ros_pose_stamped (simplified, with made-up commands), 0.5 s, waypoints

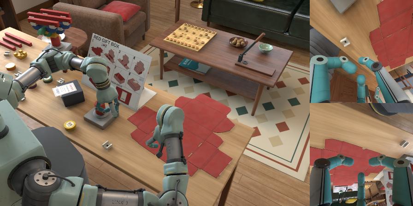R 518 -204 898, 13 27 -95, -5 96 27, 40, tips 0 -28 133, 24 14 132, -24 14 133. L 467 56 911, 7 -25 -97, 98 17 3, 9, tips 0 0 147, 16 -10 108, -16 -10 108. Base. Camera -11 -747 1806, 50 56 -67, 75 -67 0
right_pose: {position: {x: 0.5180, y: -0.2039, z: 0.8977}, orientation: {x: -0.013, y: 0.988, z: 0.136, w: 0.069}}
right_gripper: {position: 0.0399}
right_thumb: {thumb_x: 0.0000, thumb_y: -0.0281, thumb_z: 0.1327}
right_index: {index_x: 0.0242, index_y: 0.0137, index_z: 0.1325}
right_middle: {middle_x: -0.0242, middle_y: 0.0137, middle_z: 0.1325}
left_pose: {position: {x: 0.4674, y: 0.0562, z: 0.9109}, orientation: {x: 0.639, y: 0.757, z: -0.075, w: 0.109}}
left_gripper: {position: 0.0091}
left_thumb: {thumb_x: 0.0000, thumb_y: -0.0001, thumb_z: 0.1469}
left_index: {index_x: 0.0162, index_y: -0.0097, index_z: 0.1081}
left_middle: {middle_x: -0.0161, middle_y: -0.0096, middle_z: 0.1085}
base: {forward: 0.0000, left: 0.0000, turn_left: 0.000}

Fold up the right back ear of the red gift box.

right_pose: {position: {x: 0.5188, y: -0.2033, z: 0.8974}, orientation: {x: -0.013, y: 0.988, z: 0.136, w: 0.069}}
right_gripper: {position: 0.0401}
right_index: {index_x: 0.0245, index_y: 0.0137, index_z: 0.1326}
right_middle: {middle_x: -0.0245, middle_y: 0.0138, middle_z: 0.1326}
left_pose: {position: {x: 0.4682, y: 0.0568, z: 0.9104}, orientation: {x: 0.639, y: 0.757, z: -0.076, w: 0.110}}
left_gripper: {position: 0.0097}
left_thumb: {thumb_x: 0.0000, thumb_y: 0.0002, thumb_z: 0.1471}
left_index: {index_x: 0.0162, index_y: -0.0099, index_z: 0.1084}
left_middle: {middle_x: -0.0166, middle_y: -0.0097, middle_z: 0.1088}
base: {forward: 0.0281, left: -0.0635, turn_left: 0.037}
